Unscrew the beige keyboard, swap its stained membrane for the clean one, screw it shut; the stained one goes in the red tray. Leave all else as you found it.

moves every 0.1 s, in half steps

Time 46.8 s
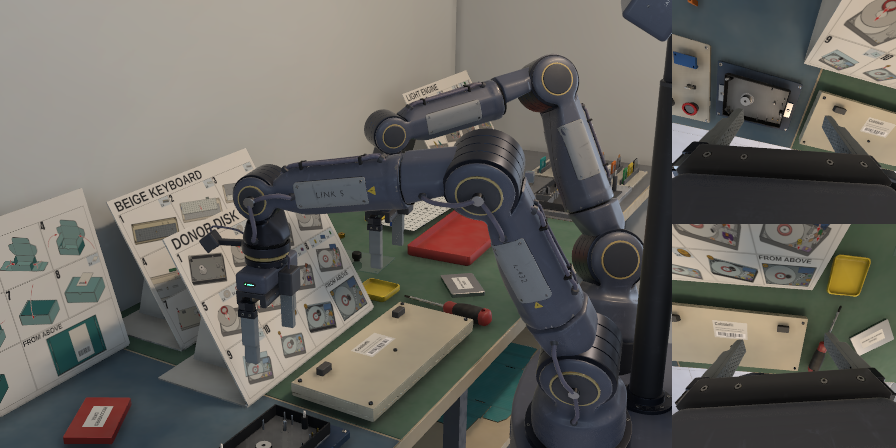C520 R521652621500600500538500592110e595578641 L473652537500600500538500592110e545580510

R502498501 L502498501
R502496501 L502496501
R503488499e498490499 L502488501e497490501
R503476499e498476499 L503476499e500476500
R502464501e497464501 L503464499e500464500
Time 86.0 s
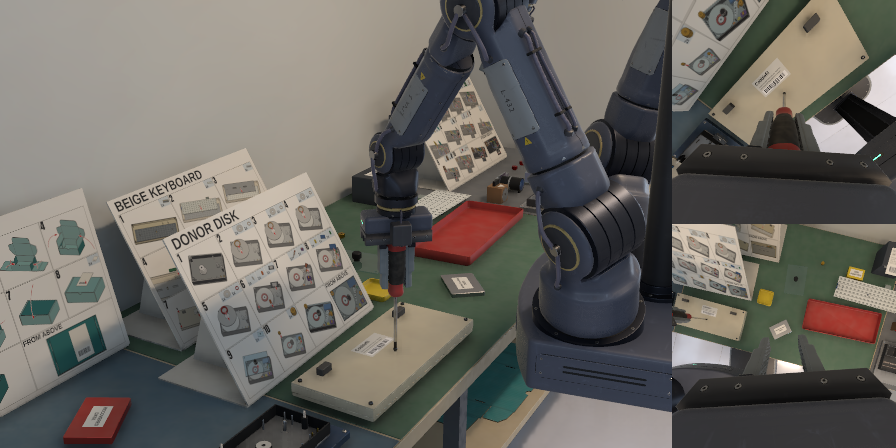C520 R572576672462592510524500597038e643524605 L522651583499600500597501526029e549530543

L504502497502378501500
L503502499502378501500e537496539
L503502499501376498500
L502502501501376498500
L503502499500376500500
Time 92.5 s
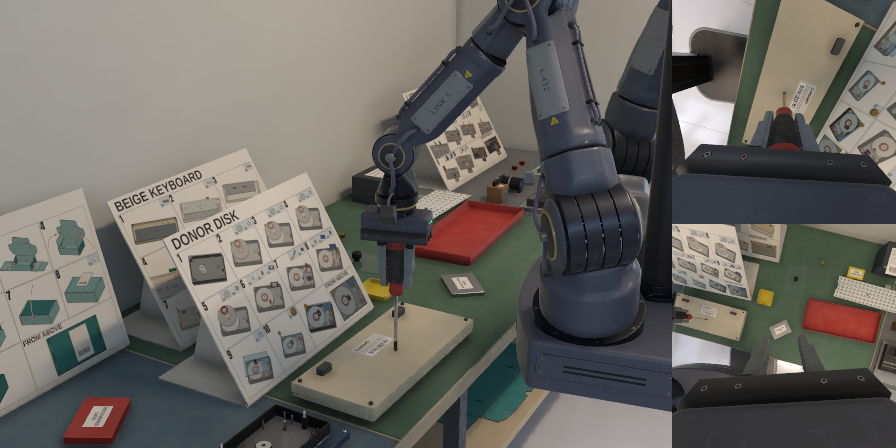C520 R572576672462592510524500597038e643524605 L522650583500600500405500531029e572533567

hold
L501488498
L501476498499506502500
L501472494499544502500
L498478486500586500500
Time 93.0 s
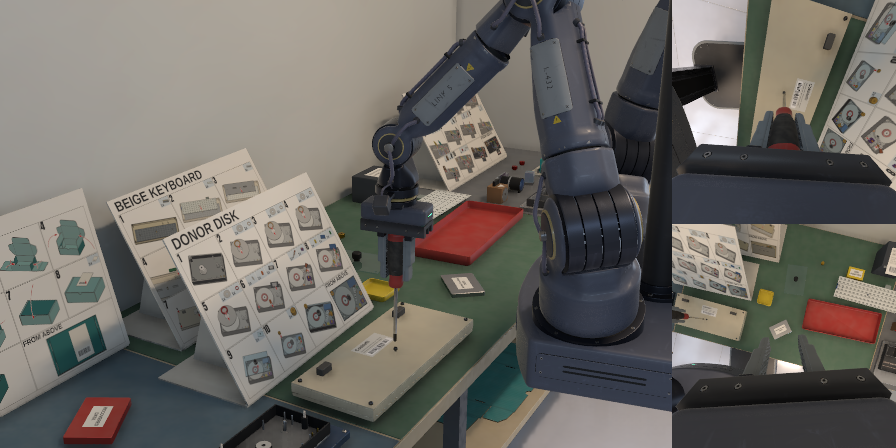C520 R572576672462592510524500597038e643524606 L522646583499600500414499550029e573531564

L496488476501608498500
L494494471500610500500
L492498465500608500500
L492498461500610500500e465490444
L490498456500608500500
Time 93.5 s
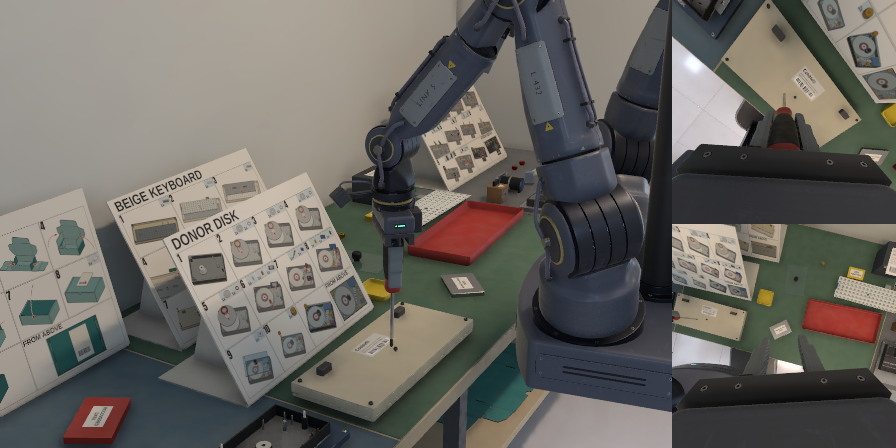C520 R572576672462592510524500597038e643524606 L520645574500600500497500600029e563527548

L489498453499612502500
L488500450499610502500
L486500449500610500500
L484498448498610499500
L486498449497610501500
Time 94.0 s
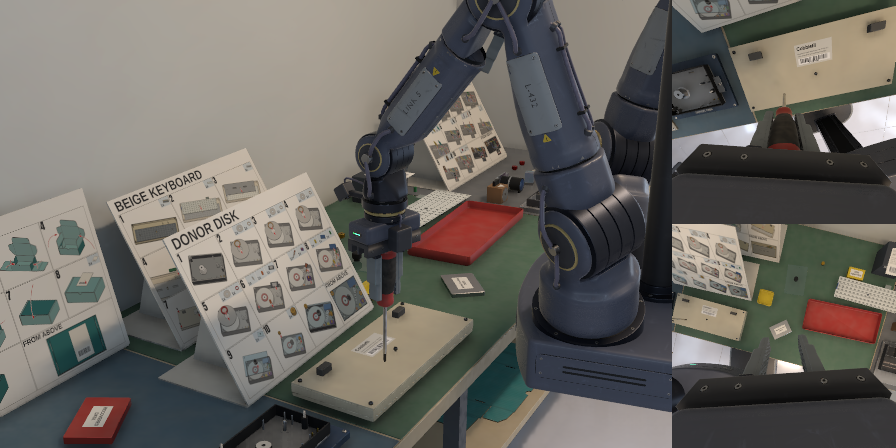C520 R571576672462592510524500597038e643524606 L516645561500600500583500555029e555526531

L486498449499610502500
L486498449500610500500
L488498450500610500500
L488500455500610500500
L489500457499610502500
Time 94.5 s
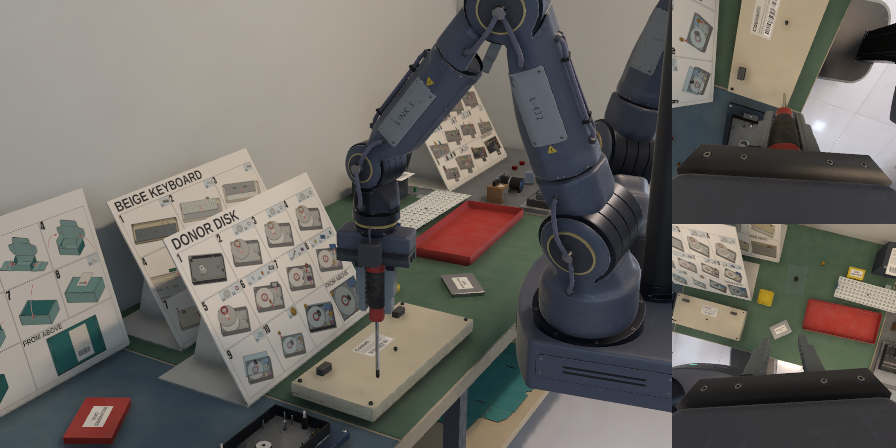C520 R571576672462592510524500597038e643524606 L512646548500600501591500458029e551527517

L489498462499610502500e499502473
L493498468497610501500e500502476
L493498472498612499500e500504476
L495500478500612500500e499506478
L496500485500606500500
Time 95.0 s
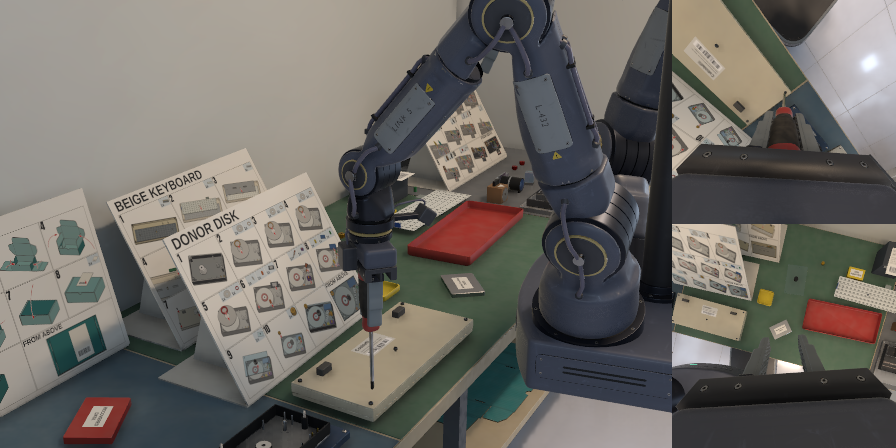C520 R571576672462592510524500597038e643524606 L510646541500600500514500401029e551528510

L500504491499566502500
L502504496500524500500
L503502499
L502500501
hold
hold
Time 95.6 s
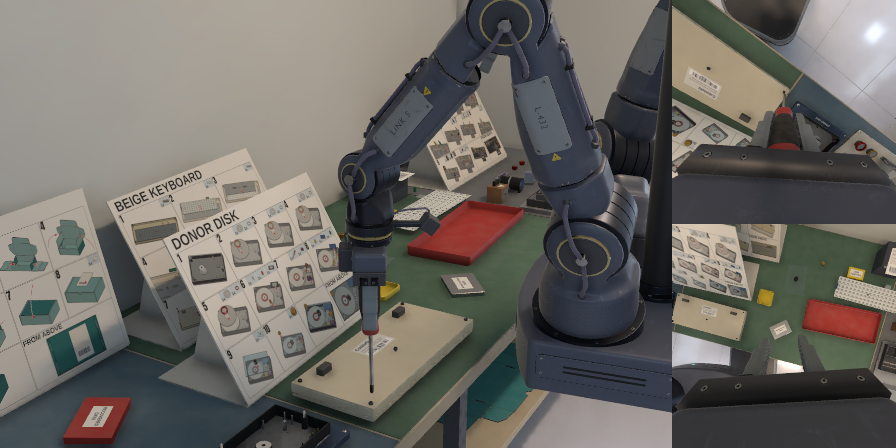C520 R571576672462592510524500597038e643524605 L509647540500600500494500400029e550529509

L499510502
L497522501
L497522501
L500512500
L502506501
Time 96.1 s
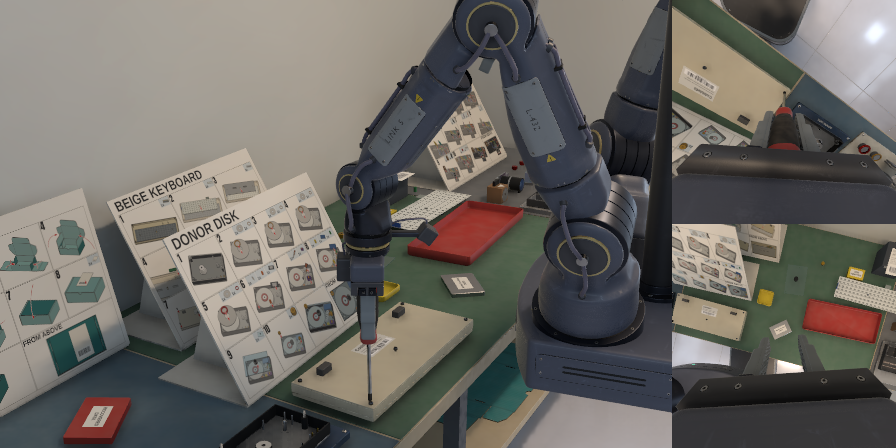C520 R571576672462592510524500597038e643524605 L509651541500600500494500400029e547530511

L503506499500492500500
L501506498502450501500
L501506498502406501500
L501506498502384501500
L503506499500376500500
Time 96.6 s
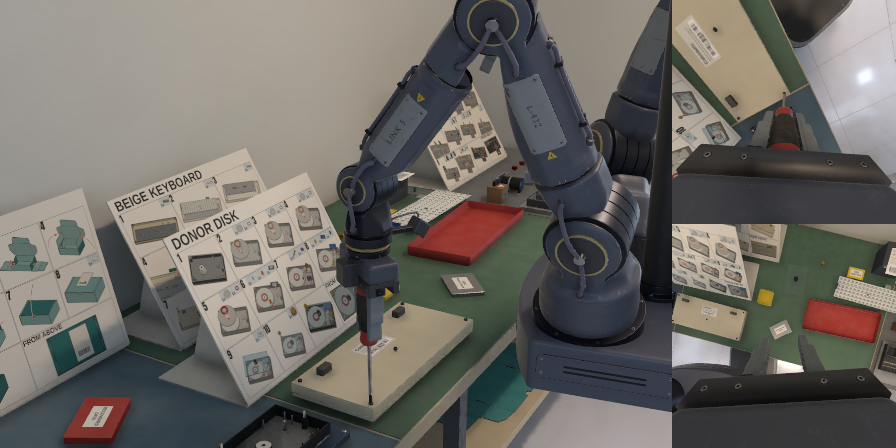C520 R572576672462592510524500597038e643524605 L509651540500600500538500407029e547529513

L503506499500374500500
L503506499500376500500e505494536
L503504499502378501500
L504504500502374501500
L504504500500376500500
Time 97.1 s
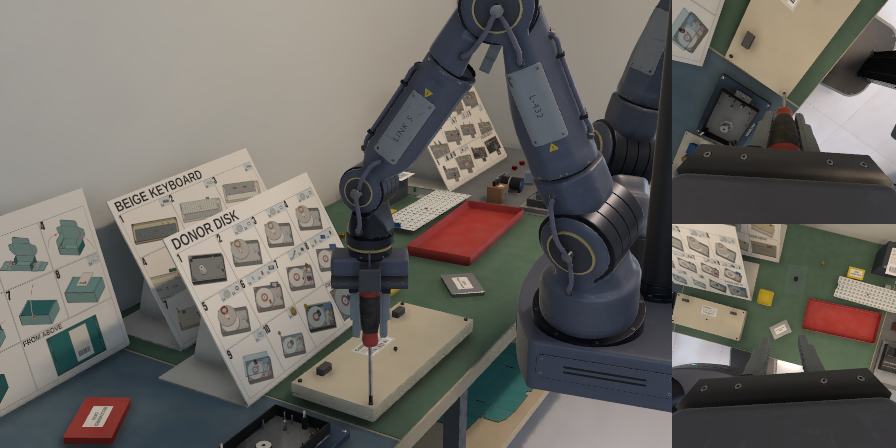C520 R572576672462592510524500597038e643524605 L509651540499600500600501506029e549528521

L502504501501378498500
L502504501503376499500e506498545
L504504502502378501500
L504504502502374501500
L503504504502376501500
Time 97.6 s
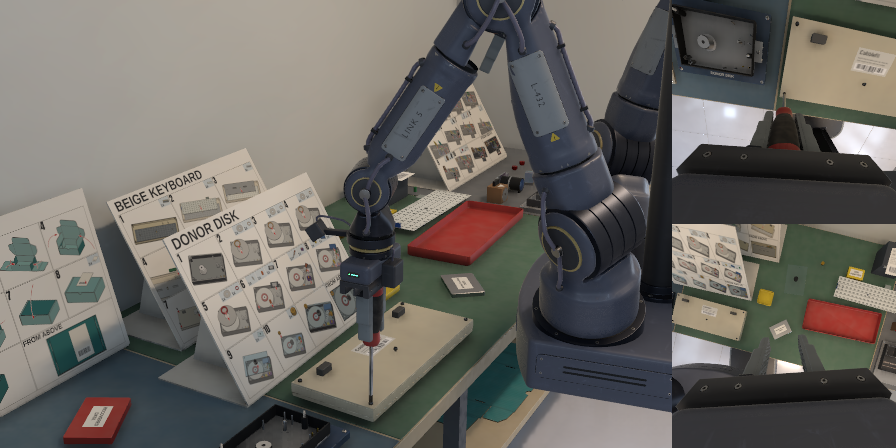C520 R572576672462592510524500597038e643524605 L510651540499600500537500593029e552527532

L501504503503378499500
L501504503503378499500
L501504503502376501500
L501504503500380500500
L501504503502376501500e507518570
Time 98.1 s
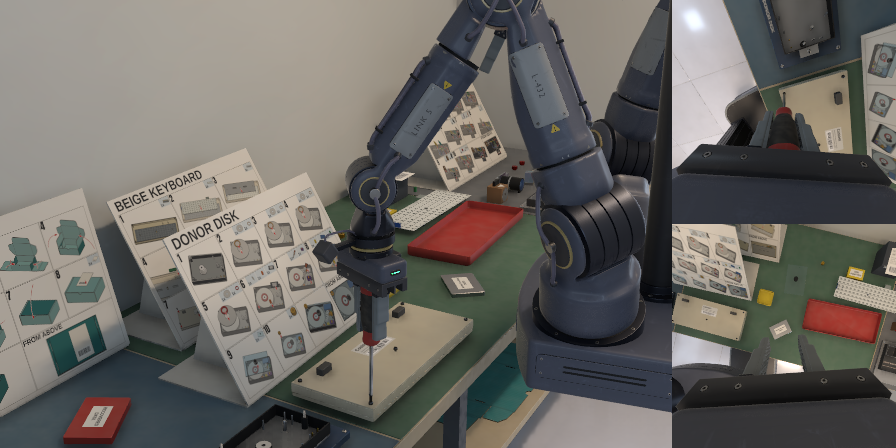C520 R572576672462592510524500597038e643524605 L510651541500600500434500575029e555529546

L499504502502374501500
L499504502502378501500
L499504502502386501500
L499504502500428500500
L499504502500472500500
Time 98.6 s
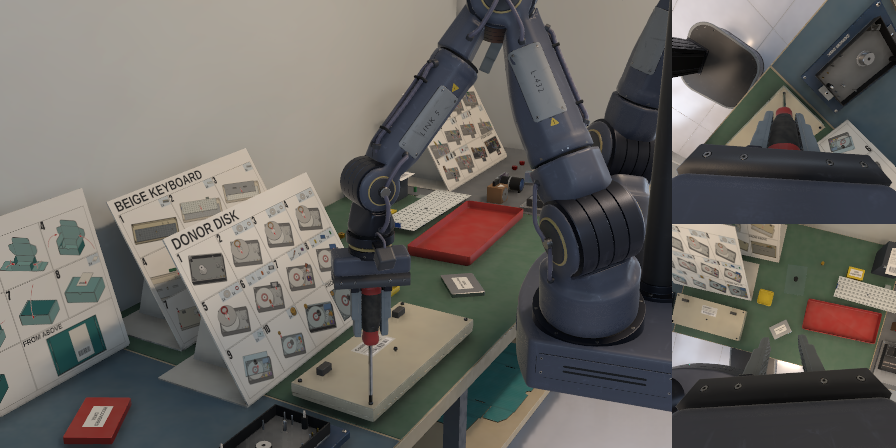C520 R572576672462592510524500597038e643524605 L509651541500600500401500487029e557534562

hold
hold
L502498501
L502492501502508501500
L503490499502550501500
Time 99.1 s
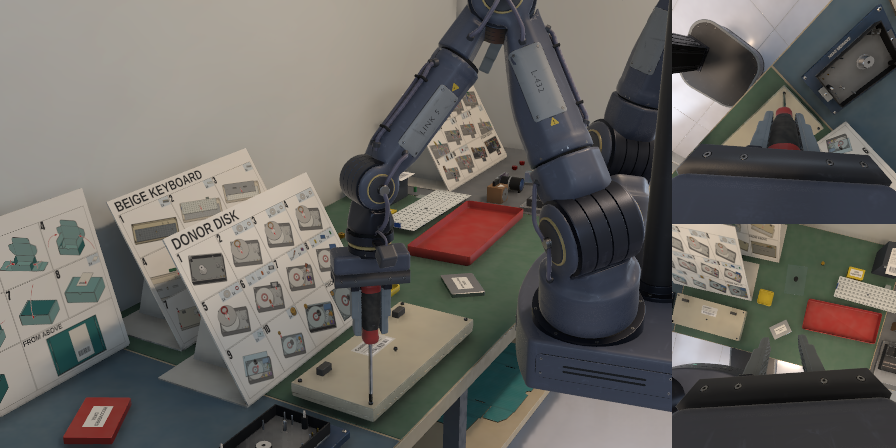C520 R571576672462592510524500597038e643524605 L509650541500600500400500490029e558534562

L503494499502594501500
L504498497500618500500
L502498496500620500500
L502498496500620500500
L502498496500624500500
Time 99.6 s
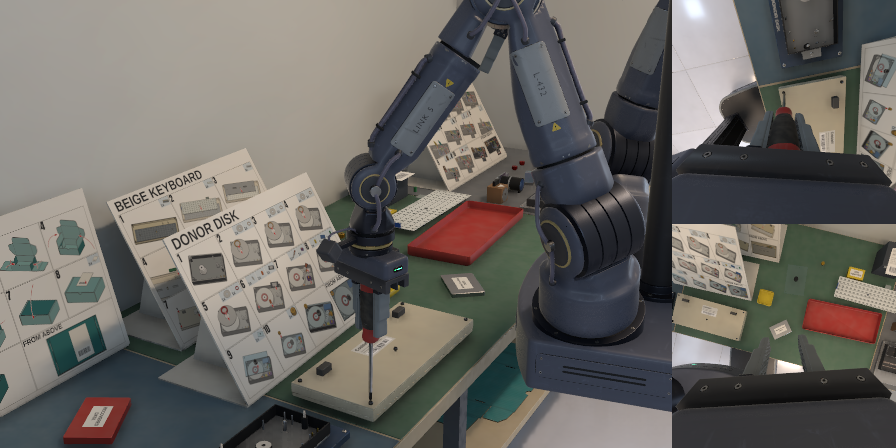C520 R571576672462592510524500597038e643524606 L510650541500600501444499583029e556528545

L504498497500622500500e492492447
L501498498499620502500
L501500498499622502500
L502498496500620500500
L502498496498622499500
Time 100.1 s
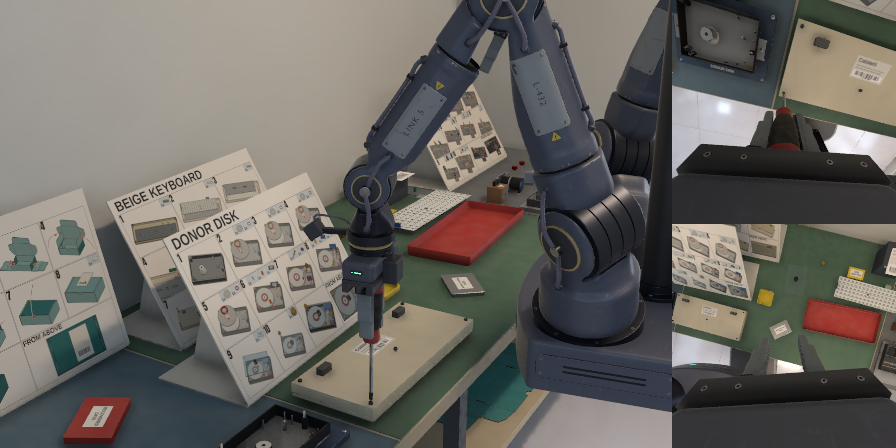C520 R571576672462592510524500597038e643524606 L510650540500600501551500586029e553526530

L501498498499622502500
L500498500499620502500
L500498500500620500500
L498498499500622500500
L498500499500622500500e491504476
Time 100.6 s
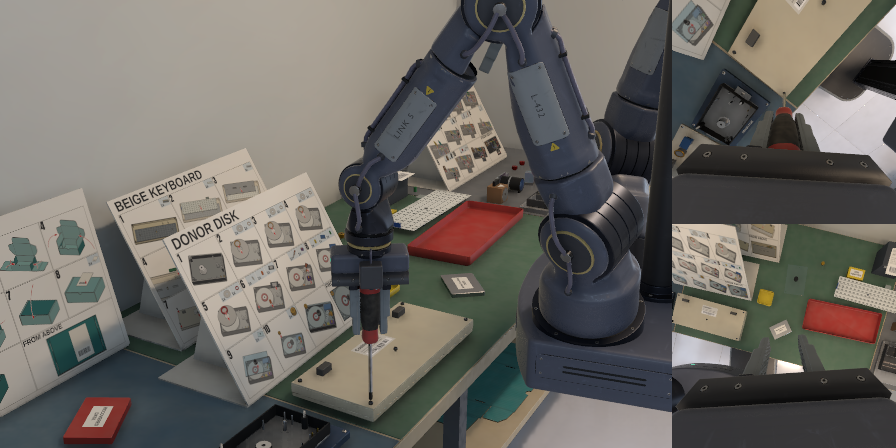C520 R571576672462592510524500597038e643524606 L509650540500600501600500492029e550527519

L500500500499620502500
L502498501499622502500
L502498501499622502500
L502498501500622500500
L502500501500622500500
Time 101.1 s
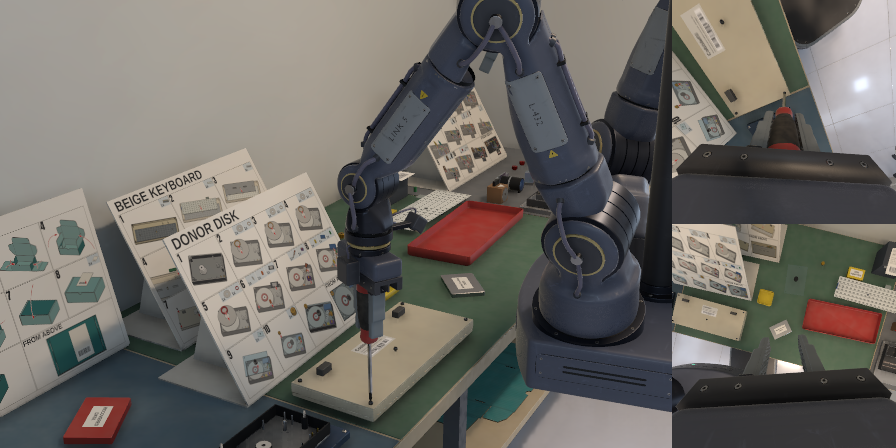C520 R571576672462592510524500597038e643524605 L509650540500600500536501407029e548529513

L500500500500614500500
L502504501499570502500
L502508501500520500500
L503506499500456500500
L501504498502406501500e503494526
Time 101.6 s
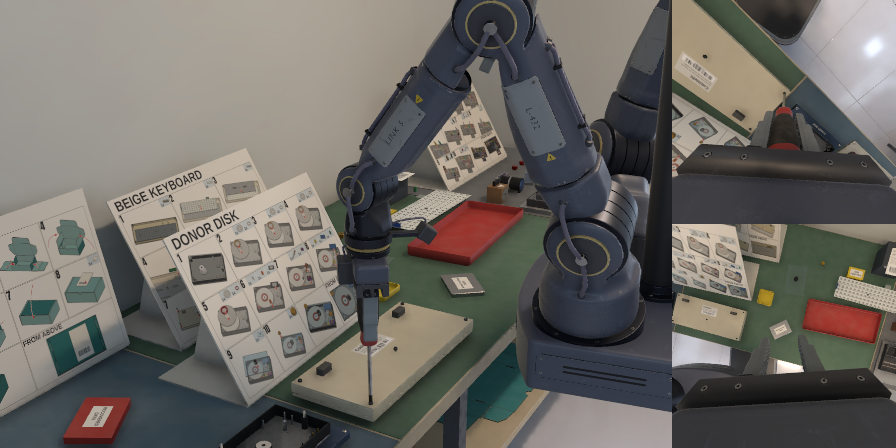C520 R572576672462592510524500597038e643524605 L509651540500600500507500400029e546530511

L501502498502380501500
L503502499500376500500
L503502499500376500500
L503502499500378500500
L503502499500376500500
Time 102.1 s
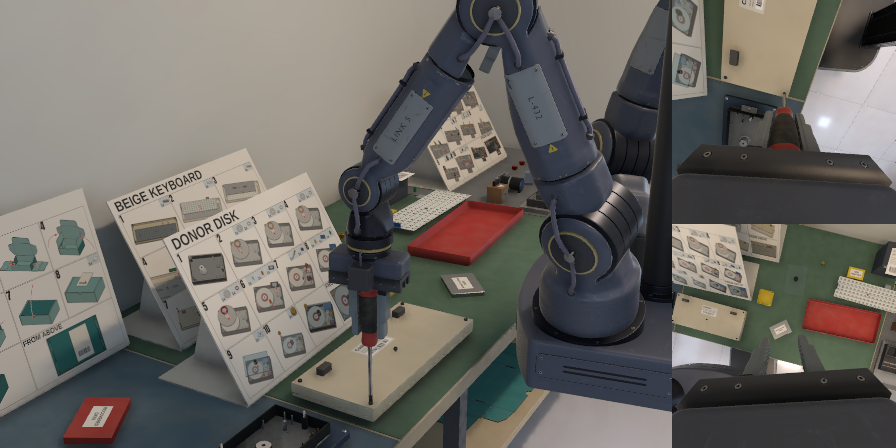C520 R572576672462592510524500597038e643523605 L509651540499600500596500472029e548528518

L503502499502374501500
L503502499502376501500e510496540
L503502499502378501500
L504502502500376500500
L504502502501378498500
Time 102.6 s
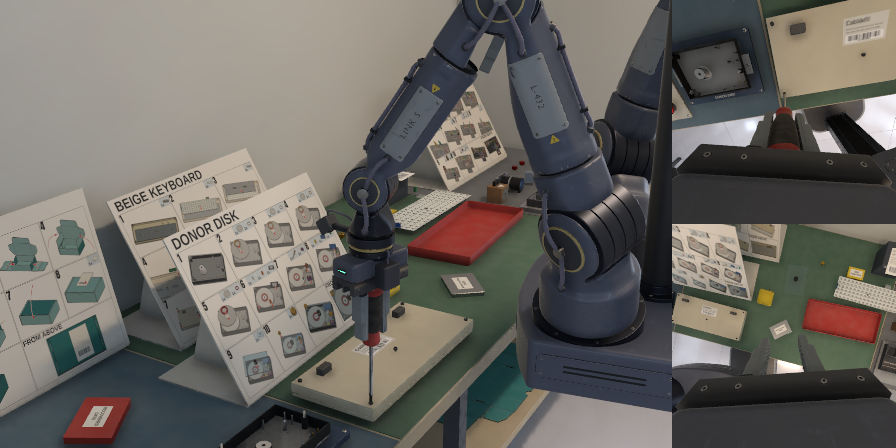C520 R572576672462592510524500597038e643524605 L510651540499600500568501574029e551527528

L502502501503376499500
L504502502503374499500
L503502504500374500500e510506562
L503502504500376500500
L501502503502374501500
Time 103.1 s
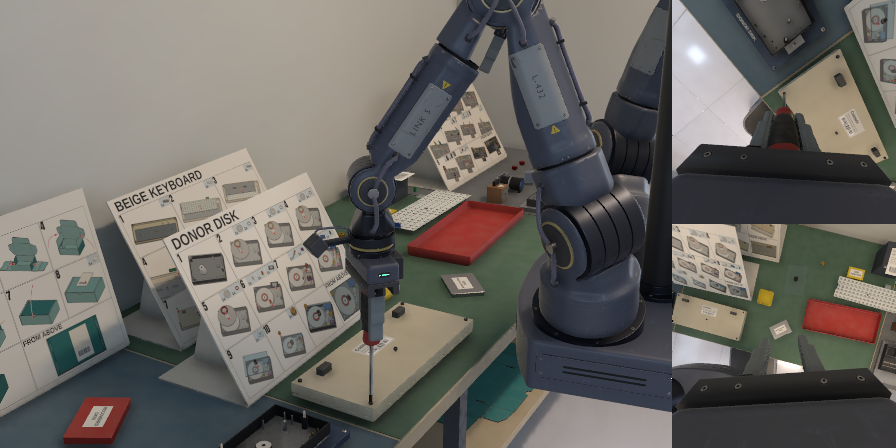C520 R572576672462592510524500597038e643524605 L510651540499600500462500592029e554528541

L501502503503376499500
L499502502503376499500e507520570
L499502502500376500500
L499502502500376500500
L499502502500386500500
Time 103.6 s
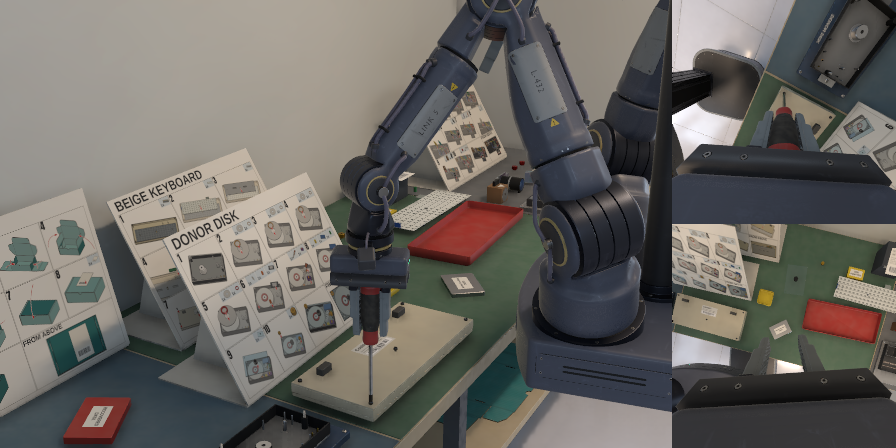C520 R572576672462592510524500597038e643524605 L509651541500600500400500507029e557533559

L500502500502424501500
L502502501502470501500
hold
L500502500500498500500
hold
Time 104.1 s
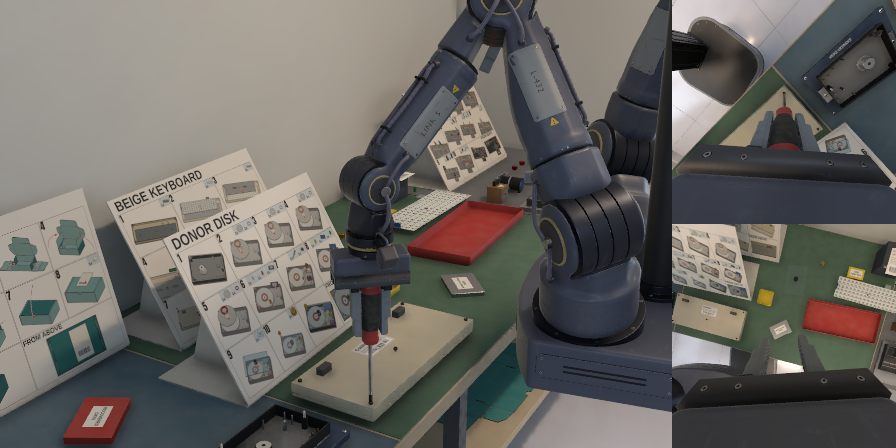C520 R572576672462592510524500597038e643524605 L509651541500600500401500484029e558535564

hold
L503496499
L503490499502508501500
L503490499502550501500
L503496499500594500500
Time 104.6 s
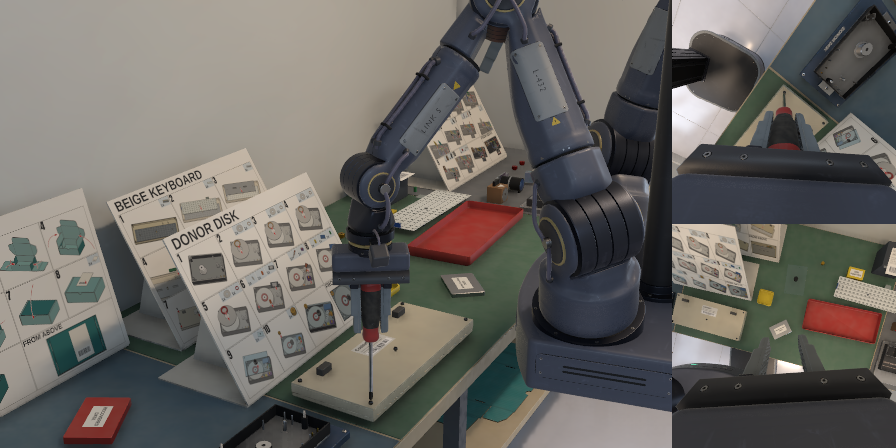C520 R572576672462592510524500597038e643524606 L510650541500600500400500509029e558533561

L503498499499616502500
L502498496499620502500
L502498496500622500500
L502498496500622500500
L501498498500622500500e491490445
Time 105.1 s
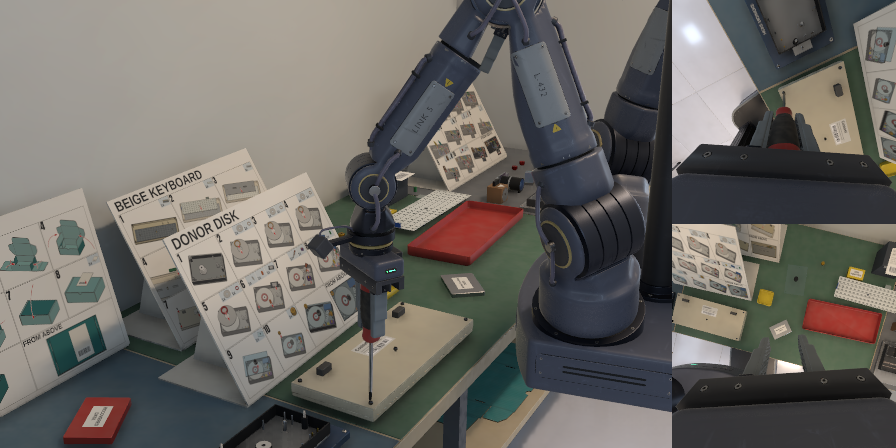C520 R571576672462592510524500597038e643524606 L510650541499600501464499593029e556527543

L502498496500620500500
L501498498499624502500
L501498498499620502500
L501500498498620499500
L501500498498622499500
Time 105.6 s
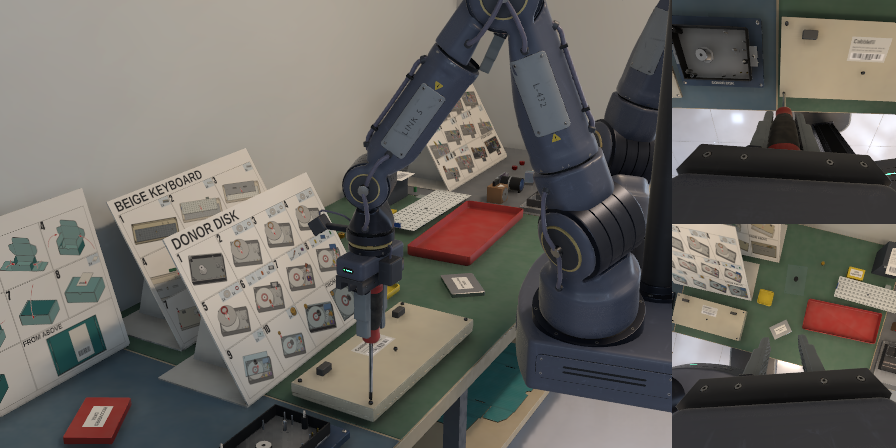C520 R572576672462592510524500597038e643524606 L509650540500600500568500573029e553526529

L501498498500624500500
L501498498500622500500e492502465
L499498497499620502500
L500498500499620502500
L500500500500620500500
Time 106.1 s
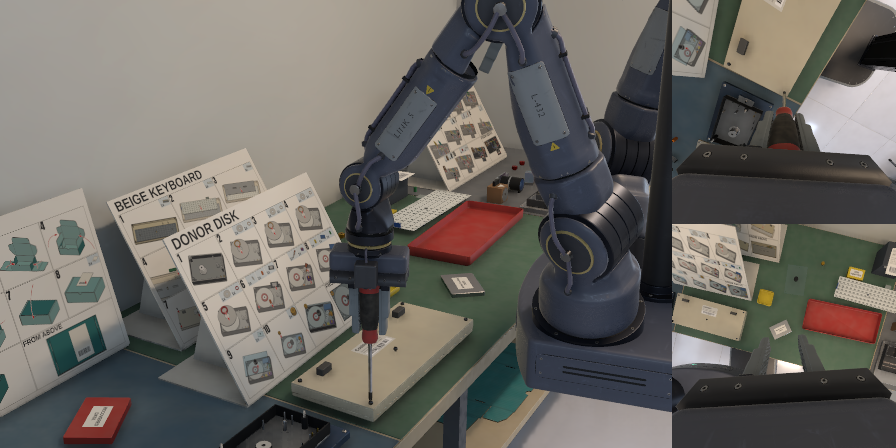C520 R571576672462592510524500597038e643524606 L509650540499600500595501470029e550527520

L499500502500622500500
L499498502500620500500
L502498501500622500500
L502498501500622500500e495504482
L502500501500614500500
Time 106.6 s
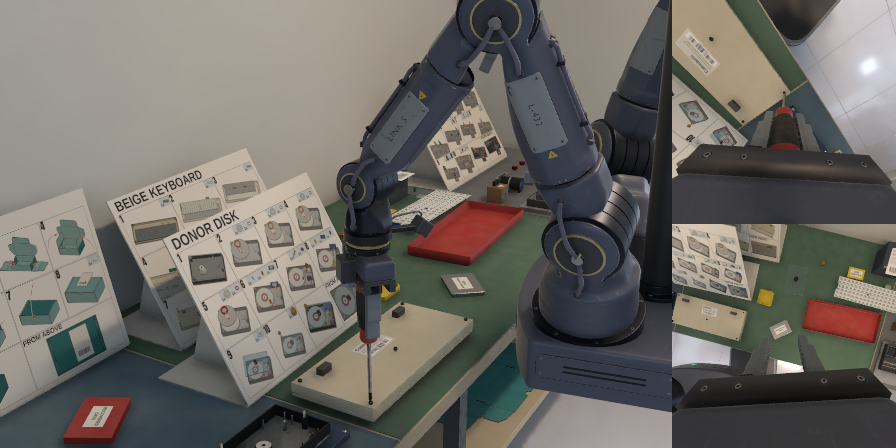C520 R571576672462592510524500597038e643524606 L509650540500600500515500401029e548529513

L504504502500574500500
L503508499500518500500
L503506499502456501500
L501504498502406501500
L503502499500382500500
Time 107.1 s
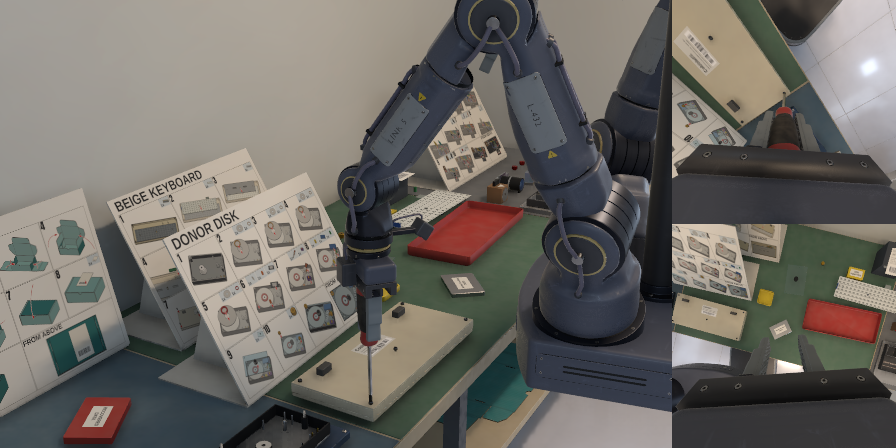C520 R572576672462592510524500597038e643524605 L509651540500600501537501407029e547529513

L503502499500376500500
L503502499500374500500e508494535
L503502499502376501500
L503502499502376501500
L503502499503378499500
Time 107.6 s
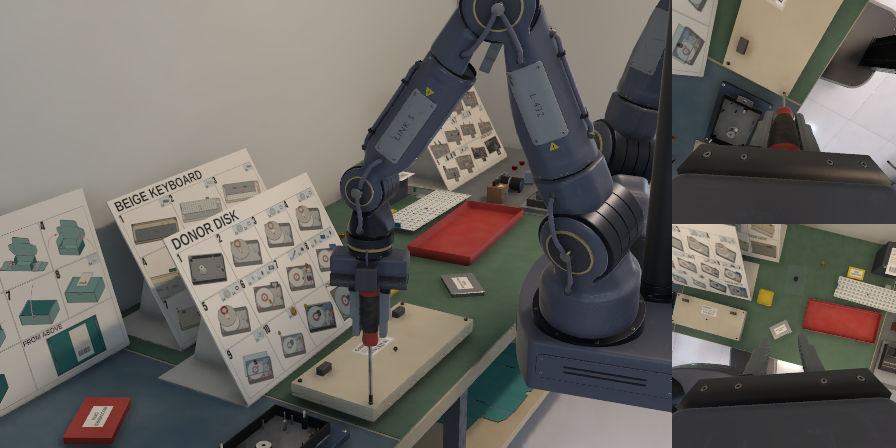C520 R572576672462592510524500597038e643524605 L509651540499600500600501494029e550528521

L502502501501374498500e507496541
L504502502500376500500
L504502502500378500500
L504502502502374501500
L502502501503374499500e508500553
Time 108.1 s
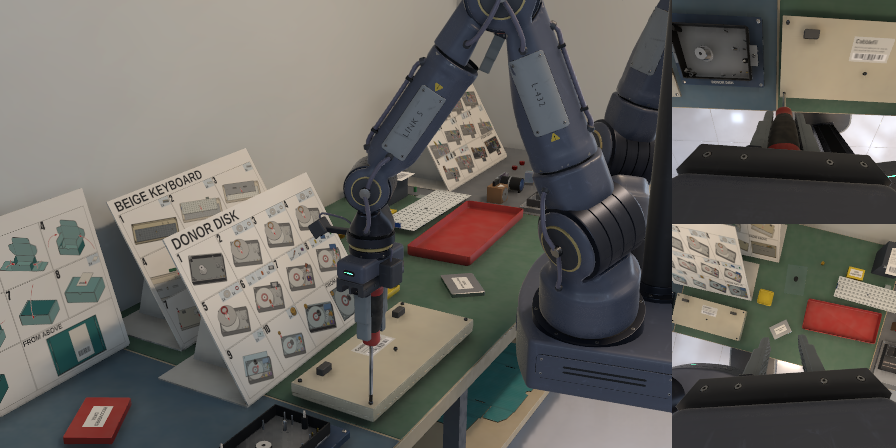C520 R572576672462592510524500597038e643524605 L510651540499600500548500588029e552527531

L502502501502376501500
L503502504500378500500
L501502503500376500500
L501502503502374501500
L501502503502376501500
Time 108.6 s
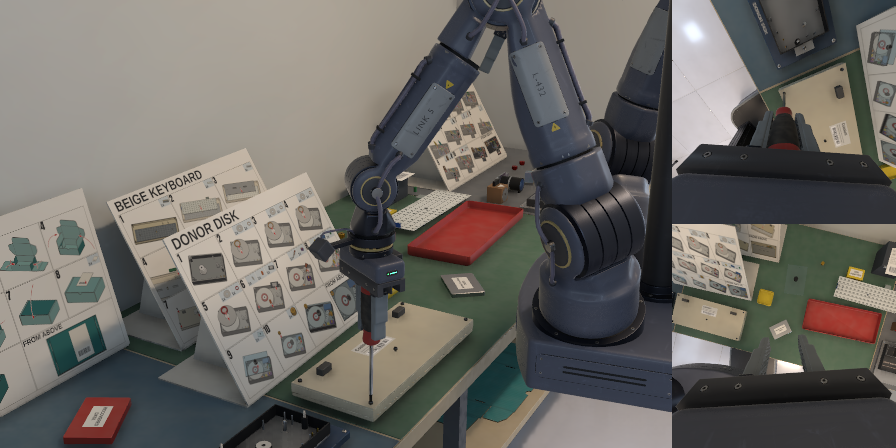C520 R572576672462592510524500597038e643524605 L510651540499600500443500582029e555528546

L499502502502376501500
L499502502503374499500e507526574
L499502502500378500500
L499502502500384500500
L500502500500426500500
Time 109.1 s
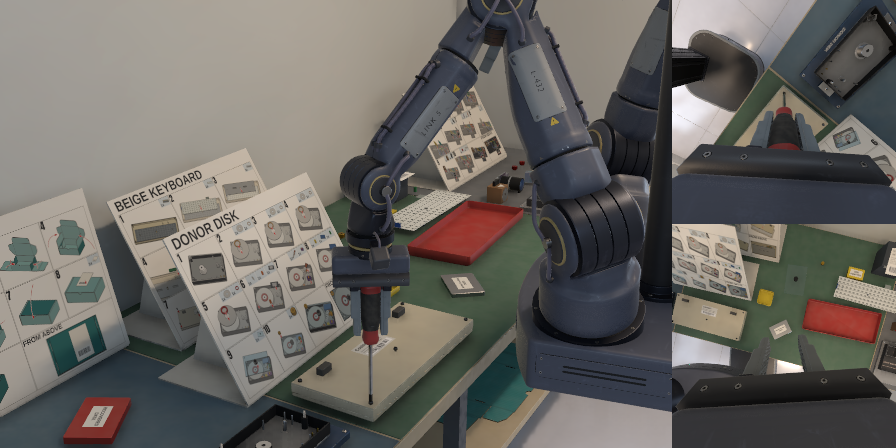C520 R572576672462592510524500597038e643524605 L509651541499600500400499490029e558535564

L500502500
L500502500500494500500
hold
hold
L501496498
L503490499502508501500
